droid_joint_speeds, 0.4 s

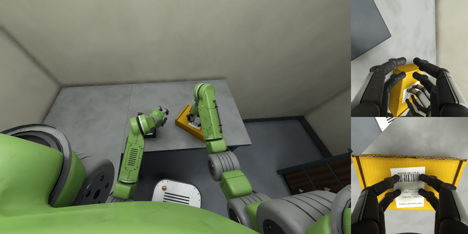R joints -20 2 46 65 121 146 72, 506 -45 85, 1 0 -100, 36 93 0, 40, tips 18 -28 146, 18 28 147, -18 28 146, -18 -28 146. L joints -2 -41 44 112 163 84 -34, 479 152 135, 69 -15 -71, 69 -16 71, 14, tips 18 15 147, 18 -15 146, -18 -15 147, -18 15 146. Torso joints 771. Base. Head 10 58. Camera 99 13 754, 52 9 -85, 17 -98 0

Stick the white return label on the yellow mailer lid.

[0.10, -0.29, 0.64, -0.21, -0.27, 0.33, -0.37, 0.69, 0.000, 0.000, 0.000, 0.000, 0.000, 0.000, 0.000, 0.000, 0.000, 0.000, 0.000, 0.000, 0.00, 0.16, -0.31, 0.15, 0.00, 0.00, 0.00, 0.89, 0.000, 0.000, 0.000, 0.000, 0.000, 0.000, 0.000, 0.000, 0.000, 0.000, 0.000, 0.000, 0.024, 0.000, 0.000, 0.000, 0.00, 0.00]
